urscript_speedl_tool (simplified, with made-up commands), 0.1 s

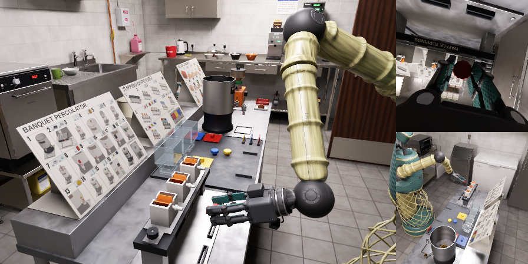R 54 448 566, -88 37 28, -33 -6 -94, 38. Base. Camera 614, 0 38 93, 100 0 0

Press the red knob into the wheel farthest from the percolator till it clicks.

speedl(in_tool([-0.031, 0.047, 0.079, -0.01, -0.07, -0.18]), a=5)
rq_move(195)
set_base([0.000, 0.000, 0.00])
